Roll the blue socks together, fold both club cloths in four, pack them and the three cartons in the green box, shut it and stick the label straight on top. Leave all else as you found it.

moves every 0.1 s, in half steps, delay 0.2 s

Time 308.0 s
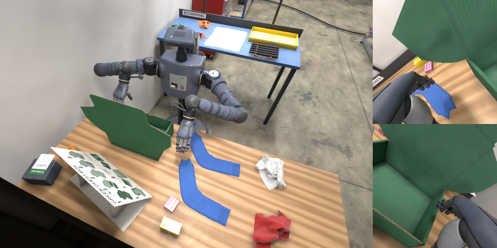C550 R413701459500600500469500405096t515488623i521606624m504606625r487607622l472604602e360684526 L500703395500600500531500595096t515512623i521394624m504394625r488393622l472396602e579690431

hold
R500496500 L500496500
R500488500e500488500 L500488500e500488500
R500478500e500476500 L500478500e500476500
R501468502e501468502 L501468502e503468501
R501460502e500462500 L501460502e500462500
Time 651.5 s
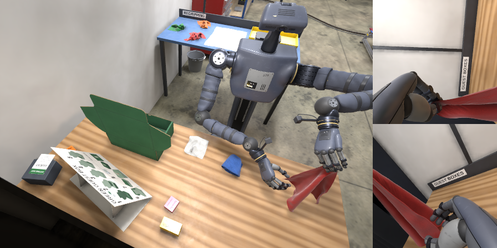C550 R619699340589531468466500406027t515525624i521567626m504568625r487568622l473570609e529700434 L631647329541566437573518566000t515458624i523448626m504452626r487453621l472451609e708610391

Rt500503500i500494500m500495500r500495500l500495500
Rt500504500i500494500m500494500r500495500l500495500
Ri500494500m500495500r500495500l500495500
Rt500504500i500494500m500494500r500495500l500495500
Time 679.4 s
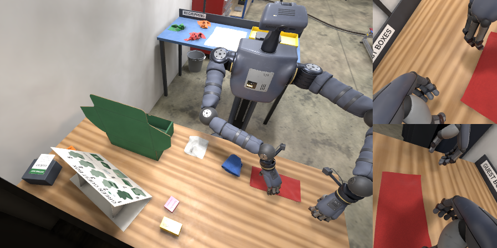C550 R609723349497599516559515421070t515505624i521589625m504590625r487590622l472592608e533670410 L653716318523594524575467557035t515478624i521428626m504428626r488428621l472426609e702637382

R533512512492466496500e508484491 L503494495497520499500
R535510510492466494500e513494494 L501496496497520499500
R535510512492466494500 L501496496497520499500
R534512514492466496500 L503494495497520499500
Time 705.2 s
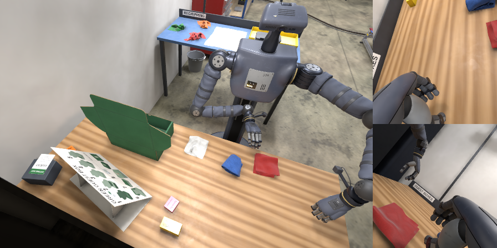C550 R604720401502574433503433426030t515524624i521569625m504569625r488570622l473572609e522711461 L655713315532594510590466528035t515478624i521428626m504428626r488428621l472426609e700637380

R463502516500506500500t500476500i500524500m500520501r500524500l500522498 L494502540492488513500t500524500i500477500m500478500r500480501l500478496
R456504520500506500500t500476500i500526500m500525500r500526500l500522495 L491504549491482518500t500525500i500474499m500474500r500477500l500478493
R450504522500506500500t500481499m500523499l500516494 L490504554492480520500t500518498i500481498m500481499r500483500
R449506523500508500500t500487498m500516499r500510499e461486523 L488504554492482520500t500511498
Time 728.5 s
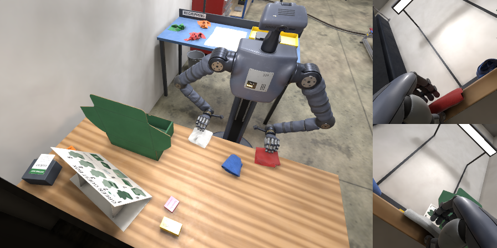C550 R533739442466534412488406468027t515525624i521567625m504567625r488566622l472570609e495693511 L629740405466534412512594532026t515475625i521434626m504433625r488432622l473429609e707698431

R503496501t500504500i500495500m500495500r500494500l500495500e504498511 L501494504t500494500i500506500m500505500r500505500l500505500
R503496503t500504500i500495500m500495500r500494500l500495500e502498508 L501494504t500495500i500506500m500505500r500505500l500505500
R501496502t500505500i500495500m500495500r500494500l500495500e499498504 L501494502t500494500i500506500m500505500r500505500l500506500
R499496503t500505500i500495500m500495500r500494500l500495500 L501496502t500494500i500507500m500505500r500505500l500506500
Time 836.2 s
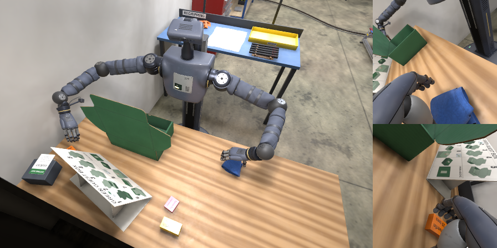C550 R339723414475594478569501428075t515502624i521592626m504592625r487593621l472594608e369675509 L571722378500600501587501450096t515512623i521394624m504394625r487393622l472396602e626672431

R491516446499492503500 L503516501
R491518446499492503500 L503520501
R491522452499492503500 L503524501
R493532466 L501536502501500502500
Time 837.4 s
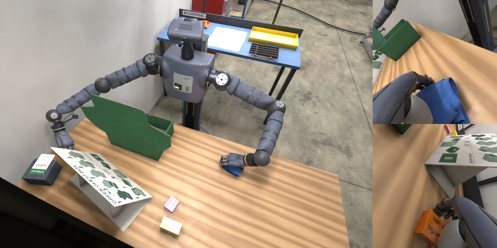C550 R335737396476593474575502434075t515502624i521592626m504592625r487593621l472594608e377681481 L572737379499600501587501450096t515512623i521394624m504394625r487393622l472396602e626675431

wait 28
Rt500505500i500497500m500497500r500496500l500497501 L500502500t500492501i500506501m500504500r500503500l500503502
Rt500513500i500489500m500488500r500488500l500489502 Lt500483501i500516501m500512500r500511500l500509505
Rt500513500i500489500m500488500r500488500 Lt500484501i500515501m500512500r500511500
Rt500512500i500489500m500488500r500488500l500488500 Lt500486500i500512500m500512500r500511500l500509504
Rt500501500i500500499m500500499r500495500l500496499 Lt500486500i500512500m500512500r500511500l500509503
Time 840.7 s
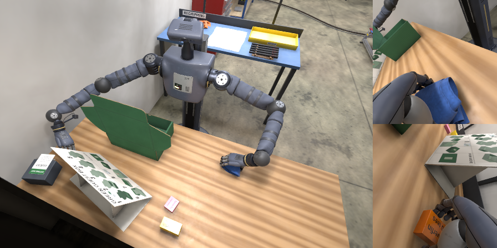C550 R335736396476593474575502434056t515512624i521583626m504582626r487583622l472584610e377681481 L572737379499600501587501450078t515499624i521408625m504404625r487403622l472403606e626675431

Rt500505500i500498500m500499500r500495500l500496500 Lt500485500i500512500m500512500r500511500l500509502
Rt500509499i500496499m500498499r500499500 Lt500485500i500512500m500512500r500511500l500513501
Rt501513499i500493500m500496500r500498500 Lt500490500i500511500m500512500r500511500l500513500
Lt500498500i500505500m500511500r500512500l500511500
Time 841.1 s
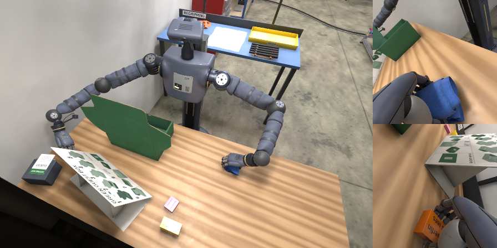C550 R335736396476593474575502434049t515515624i521580625m504580625r487578622l472579609e377681481 L572737379499600501587501450053t515485624i521419625m504416625r487414622l472413609e626675431

Rt500512498i500493499m500495499l500497500 Lt500499500i500505500m500505500r500505500l500505500
Rt500512498 Lt500498500m500504500r500506500l500502500
Ri500492499m500494499l500497500
Rt500513498r501497499 Li500502500r500508499l500506500
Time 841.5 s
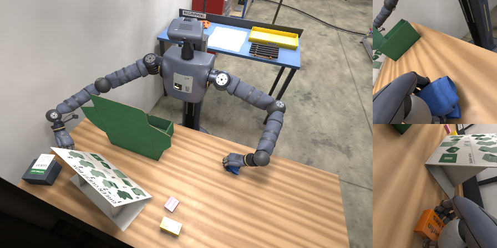C550 R335736396476593474575502434045t516518624i521578625m504578625r487578622l472576610e377681481 L572737379499600501587501450038t515480624i521428625m504426625r487425622l472425609e626675431

Rm500495500 Lt501492498i500505499m500504499r500507500l500506500
Lt501488498i500508499m500505499l500506500
Lr500503500
Lt500495500i500504500r500503500l500502500
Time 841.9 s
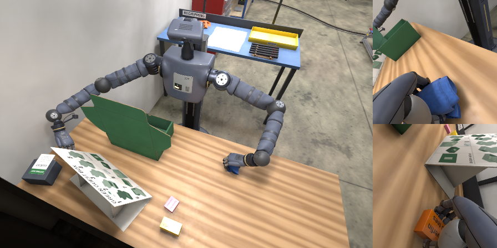C550 R335736396476593474575502434045t516518624i521578625m504578626r488577621l472574610e377681481 L572737379499600501587501450029t515475623i521432625m504430625r487433622l472431609e626675431

Lt500499500m500502500r500504500l500503500
Ll500504500
Lt500500501r500503499
hold
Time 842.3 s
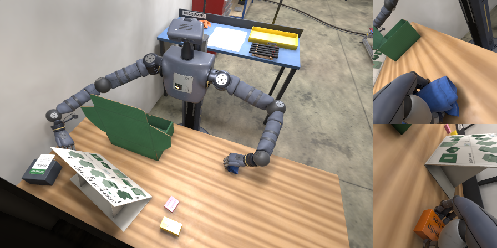C550 R335736396476593474575502434045t516517624i521578625m504578626r488577621l472574610e377681481 L572737379499600501587501450024t515473624i521434625m504433625r487436622l472435609e626675431

Lt500500501r500502500
Lt500499500m500502501r500502500l500502500
Li500502500r500503500
Rr500499500
Lm500502500l500501500
Li500503500r500502500l500501500
hold
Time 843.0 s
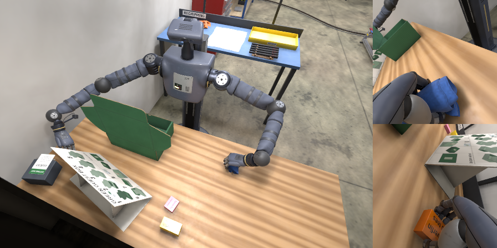C550 R335736396476593474575502434045t516518624i521578625m504578626r488578621l472574610e377681481 L572737379499600501587501450025t515474625i521434626m504435626r487440622l472438609e626675431

Lt500497500r500502500l501501500
Lm500502499l501501500
R501498502 L500498500r500502500
R501490502 L500486500t500497499i500503499l500502500
R502478506 L500470500
R502462514e483480533 L496450501
R506452525 L491436505m500501500
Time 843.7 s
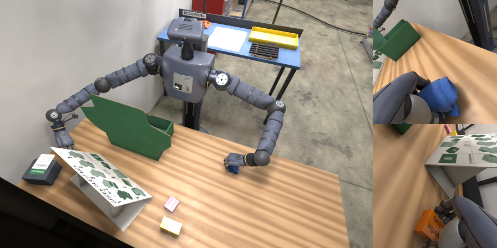C550 R335735397476594474575502434045t516518624i521578625m504578626r488578621l472574610e376681483 L572735379499600501587501450022t515474625i521436626m504437625r487442622l473441609e626674431

R508450539 L485434507499498498500
R511452547 L479436507
R513456553 L473442509499498498500
R513458555500498500500 L468446510499498498500
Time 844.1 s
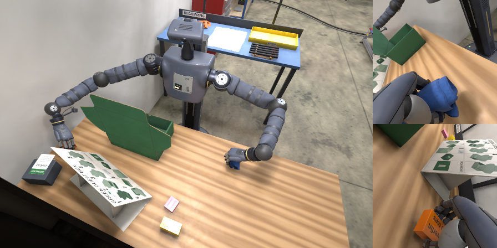C550 R337725403475593474575502434045t516518624i521578625m504578626r488578621l472574610e371676496 L569722380500600501587500451022t515474624i521437625m504437625r487442622l473441609e627672431

R516464556 L458454514499498498500
R519470559 L449462517499498498500
R520472561501496497500 L445468518499496498500
R520472561 L443468518
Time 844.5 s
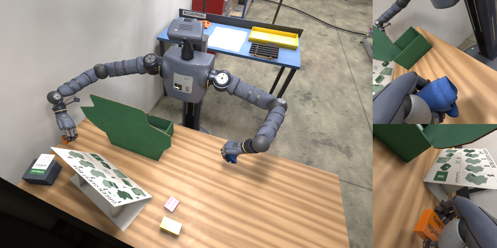C550 R340716416475593474576502435045t516518624i521578625m504578626r488578621l472574610e369673512 L561711382502600500588499452022t515474624i521437625m504437625r487442622l473441609e625672429

R522472560500496500500 L444468520500496500500
R522472560 L444468520
R520474561499496498500 L445468518497498499500
R521474558 L443470518499496498500
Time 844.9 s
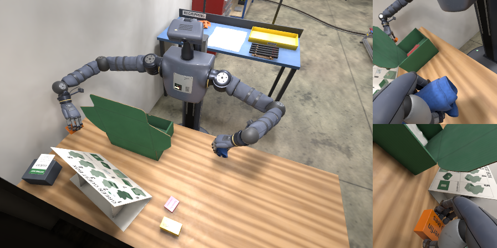C550 R345710429475593473578502437045t516518624i521578625m504578626r488578621l472574610e369668527 L548703386503600500589498454022t515474624i521437625m504437625r487442622l473441609e621674424

R523478551502496499500 L439476520
R526482542502496499500 L438482522500498500500
R529486533499496498500 L436488523497498499500e466502467
R529490526500494500500 L435492521497496499500
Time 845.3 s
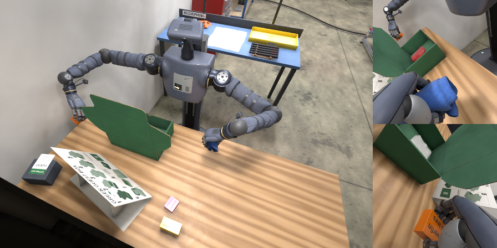C550 R350705441476593473579502439045t516518624i521578625m504578626r488578621l472574610e372663539 L535697391504600499590496456022t515474624i521437625m504437625r487442622l473441609e614676416

R529492524500494500500 L433494522
R531492524501494497500 L433494522500498500500
R531490524501494497500 L435494521499498498500
R531490524500496500500 L435492521499496498500
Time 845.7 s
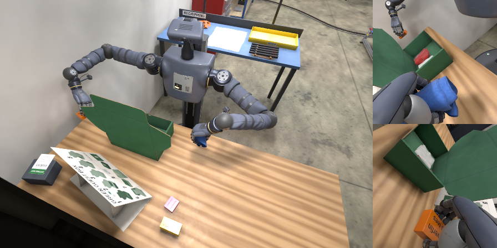C550 R356703447477593472581502442045t516518624i521578625m504578626r488578621l472574610e374660544 L522696395505600498591495458022t515474624i521437625m504437625r487442622l473441609e607677410

R531492524500496500500 L434494523
R529492524500494500500t499513498i500494499m501495498r499499500e512496525 L436494523498498501500
R523492520 L449494517
R517494513500496500500 L464496512500498500500
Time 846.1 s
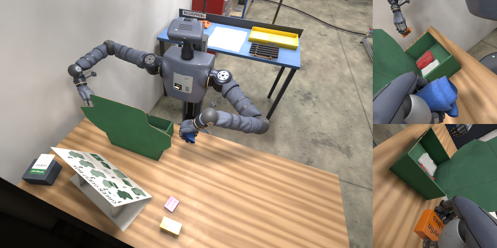C550 R364701453479593471584502445045t516518624i521578625m504578626r488578621l472574610e378656551 L506694400507600498591493460022t515474624i521437625m504437625r487442622l473441609e592677401

R509498508 L483498506
hold
R502500499 L500500500
hold
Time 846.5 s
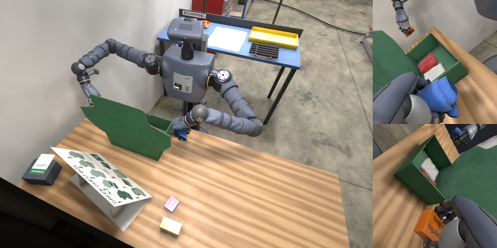C550 R367700455479593471585502447045t515518624i521578625m505578625r487578621l472574610e379656553 L499694402507600498592493461022t515474624i521437625m504437625r487442622l473441609e588677398

L498500501
L487500504
L473502507
L455504510
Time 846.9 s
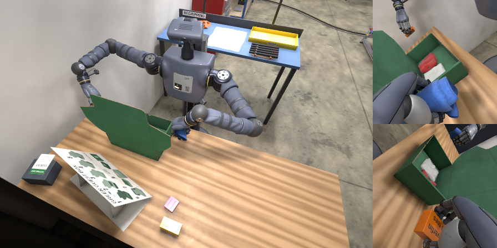C550 R367700455479593471585502447045t515518624i521578625m505578625r487578621l472574610e379656553 L499694402507600498592493461022t515474624i521437625m504437625r487442622l473441609e588677398

L442506515
L436506516
L436506516498498501500
L437506514
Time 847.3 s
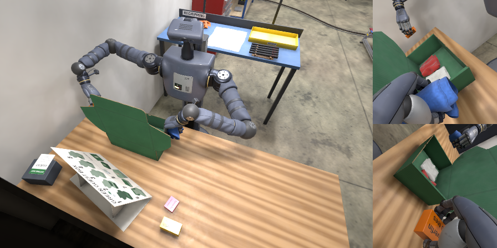C550 R367700455479593471585502447045t515518624i521578625m505578625r487578621l472574610e379656553 L486695406507600498592493461022t515474624i521437625m504437625r487442622l473441609e576678395

L438506516
L438506516
L438506516500498500500
L437508514
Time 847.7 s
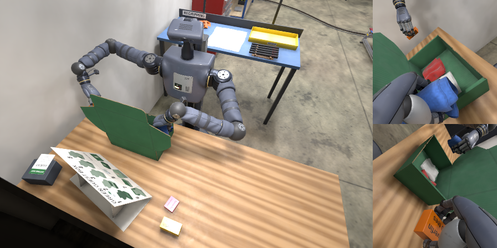C550 R367700455479593471585502447045t515518624i521578625m505578625r487578621l472574610e379656553 L472697409507600498592493462022t515474624i521437625m504437625r487442622l473441609e562677392

L439512513
Rt501513498i499494500m499495499r501498500 L446524515501500502500
L452536513
L459546511501500504500
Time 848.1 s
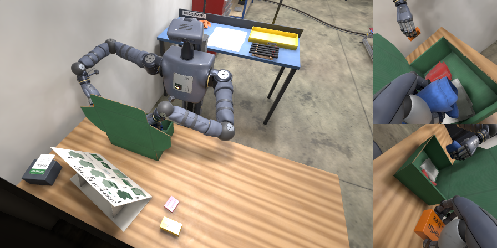C550 R367700455479593471585502447045t515518624i521578625m505578625r487578621l472574610e379656553 L460699412507600498592492462022t515474624i521437625m504437625r487442622l473441609e552677392

L465552509
L477558505
L487562504499500504500
L494564502
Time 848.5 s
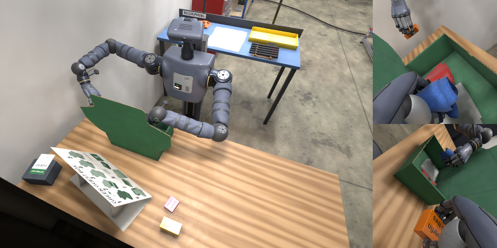C550 R367700455480593471585502447045t516518624i521578626m504578625r487577622l472574610e379656553 L451710414506600499592494462022t515474624i521437625m504437625r487442622l473441609e545682394

L498564501
L497564499501500502500
L499562498
L500552500
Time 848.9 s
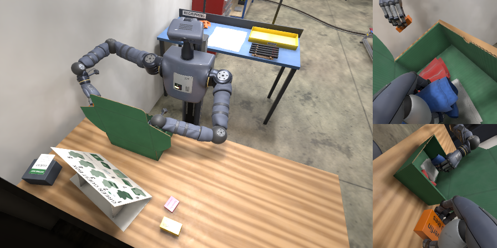C550 R367700455480593471585502447045t516518624i521578626m504578625r488577622l472574610e379656553 L450724414504600499592496462022t515474624i521437625m504437625r487442622l473441609e546690396

L500536500
L501518502
hold
Rt499513498i500493499m501495499
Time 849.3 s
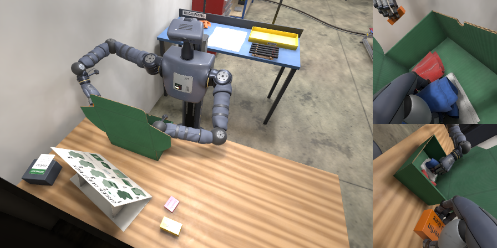C550 R367700455480593471585502447045t516518624i521578626m504578625r488577622l472574610e379656553 L449734414504600499593496462022t515474624i521437625m504437625r487442622l473441609e547696398

hold
Lt500498500i500501500l500499500
Lt500507502i500491502m500491502r500489502l498490502
Lt500525502i500476503m500473503r500472503l497471500
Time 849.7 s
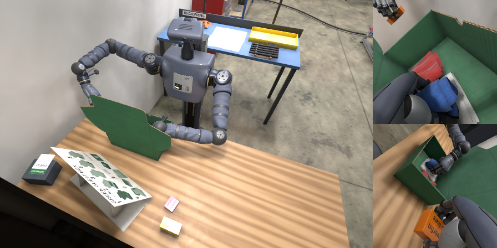C550 R367700455480593471585502447045t515517624i521577625m504578625r488578622l472574610e379656553 L449734414504600499593496462022t515474624i521437625m504437625r487442622l473441609e547696398

Lt500534499i500462499m500466501r500458500l499461495
Lt500530497i500470498m500468498r501467499l501472495
Li500481496r501481498l503485494
Li500492498m500490498r500490498l501492496
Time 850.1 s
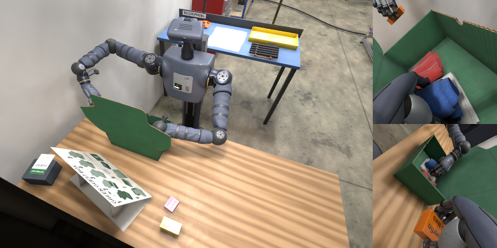C550 R367700455480593471585502447045t515517624i521577625m504578625r488578622l472574610e379656553 L449734414504600499593496462086t515505625i521402626m504404627r487404624l470404607e547696398

Li500497499m500495499
Lm500496499
Lr500499499
hold
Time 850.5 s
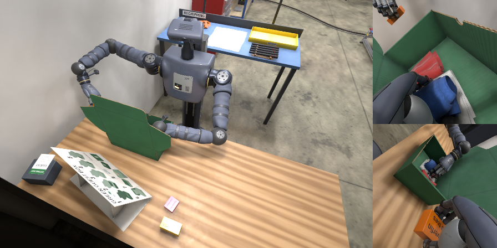C550 R367700455480593471585502447045t515517624i521577625m504578625r488578622l472574610e379656553 L449734414504600499593496462096t515512623i521395624m504395625r487394622l472397603e547696398

hold
hold
hold
Lm501499500
hold
Lm500499501
Lm500500501
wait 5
Lm500500499
hold
hold
L500498500
hold
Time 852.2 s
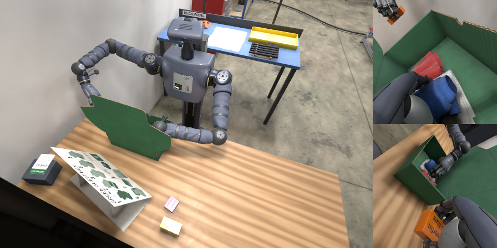C550 R367700455480593471585502447045t515517624i521577625m504578625r488578622l472574610e379656553 L449734414504600499593496462096t515512623i521395624m504394625r487394621l471396603e547696398

hold
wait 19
L502478499
L502454499
L502428499
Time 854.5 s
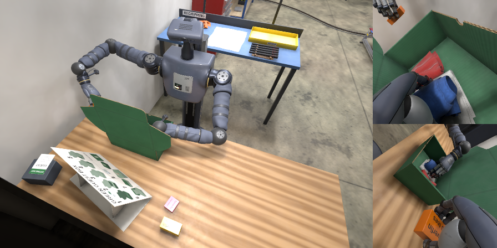C550 R367700455480593471585502447045t515517624i521577625m504578625r488578622l472574610e379656553 L449734414504600499593496462096t515512623i521395624m504394625r487394621l471396603e547695398

L503410501500498500500
L511404501500496500500
L522408497500494500500
L546426492503494501500
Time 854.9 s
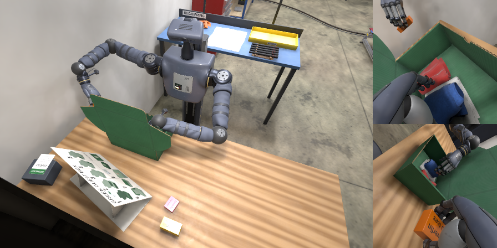C550 R367700455480593471585502447045t515517624i521577625m504578625r488578622l472574610e379656553 L450719414504600499593496463096t515512623i521395624m504394625r487394621l471396603e546689396

L569446486503492503500
L586464481502492506500
L586474481502494506500
L553488489
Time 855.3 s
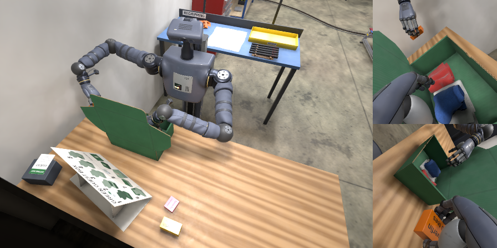C550 R366700455480593471585502447045t515517624i521577625m504578625r488578622l472574610e379656553 L459703412502600500595498468096t515512623i521395624m504394625r487394621l471396603e554682393

L516496497502498499500
Rt500513498i501494499m500495499r499499500
hold
hold
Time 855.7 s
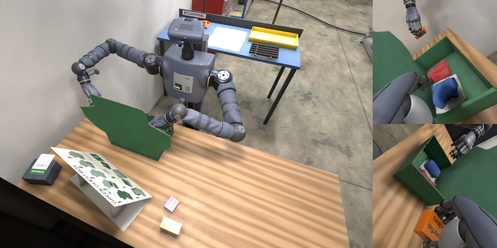C550 R367700455480593471585502447045t515517624i521577625m504578625r488578622l472574610e379656553 L471699410499600501596501471096t515512623i521395624m504394625r487394621l471396603e566682394

hold
R510498499 L541490491501496502500t500487501i500508501m500510500r500509500l501506503
R518500496 L580482481500494506500t500484501i500511501m500513500r500512500l501509504
R532498496500498500500 L598480477501492508500t500485501i500513501m500513501r500512500l501508504
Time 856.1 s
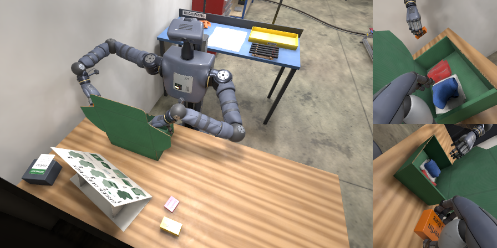C550 R367700455479593471585502447045t515517624i522578625m504578625r487578622l472574610e379656553 L471699410499600501596501471096t515512623i521395624m504394625r487394621l471396603e566682394

R540496493500496500500 L597484475502492506500t500495500i500509500m500506501r500505500l500506503
R539498492500496500500 L591490471504492505500t500498500i500504500m500505500r500505500l500505502
R537500492500496500500 L589494469504492505500t500499500i500503500r500504500l500503501
R540498493500496500500 L592496466502494506500t500494500i500499500m500501500l500502501
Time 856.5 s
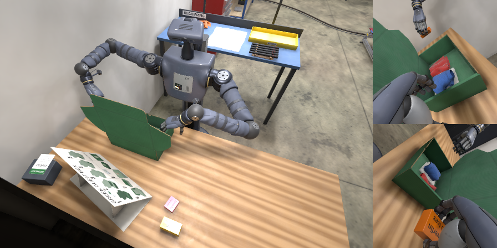C550 R374699454480593470586502449045t515517624i522578625m504578625r487578622l472574610e379656553 L493695404494600501597506477072t515496624i521410626m504408626r488407621l472406607e593681402

R542498493500496500500 L594498465502494506500t500499500i500501500m500501500
R542498493499496498500 L592498466502492508500t500496500m500501500
R539498492499496498500 L581496465503492510500t500502500
R539500492500496500500 L540498466508492518500
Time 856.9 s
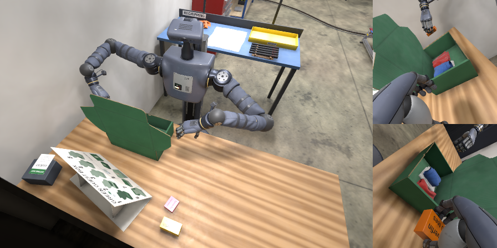C550 R383699452481593470587502451045t515517624i522578625m504578625r487578622l472574610e379656553 L513694397488599502598512483067t515493624i521411626m504411625r488411621l472409609e612679415

R539500492500496500500 L499500471513492527500
R539500492500496500500 L480502471516494531500
R539498492500496500500 L476500470514494531500
R540498493500496500500 L478502463512488530500
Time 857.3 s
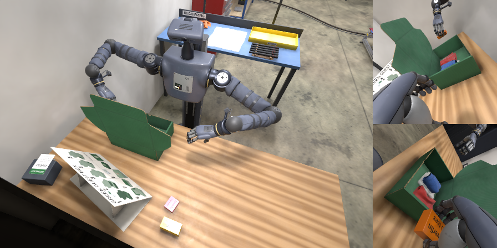C550 R392699450482593469589502454045t515517624i522578625m504578625r487578622l472574610e378656551 L519693390472596508595529490068t515494624i521411626m504411625r488411621l472409609e618679421

R540500493500496500500 L483504453509482529500
R539500492499496498500 L487504445509480527500
R539500490499496498500 L490506442509478527500
R541502489500496500500 L493508439508474525500
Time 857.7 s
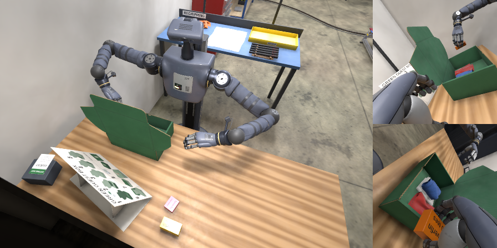C550 R401699448483593469590502457045t515517624i522578625m504578625r487578622l472574610e376657548 L513694381450586512586550503068t515494624i521411626m504411625r488411621l472409609e617684422

R539504490498496501500 L497510434505472522500
R539504490498496501500 L502512428504470518500
R538506488 L503516425503468516500
R540506487500496500500 L505520425502466514500
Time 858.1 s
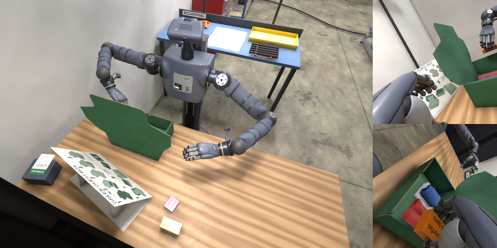C550 R409700446484593468591502459045t515517624i522578625m504578625r487578622l472574610e374659544 L512695366434575505574564522068t515494624i521411626m504411625r488411621l472409609e615690422

R538506488 L509524424504466511500
R538506488498496501500 L511526423504466507500
R538506488 L511528423504464505500
R534512489497496499500 L510528421503464503500
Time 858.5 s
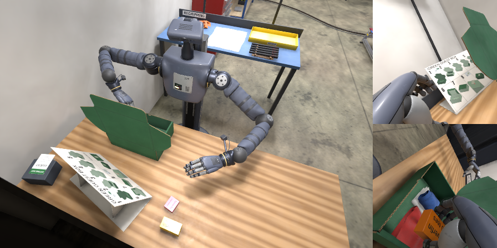C550 R417701444484593467592502461045t515517624i522578625m504578625r487578622l472574610e372662539 L513699351428568491561569539068t515494624i521411626m504411625r488411621l472409609e613693422

R530520490t501513498i499493499r501498500 L510532421504464501500
R523530495500498500500 L509536424505464496500
R514534498 L505536431506468494500
R506526498 L502526449504476494500
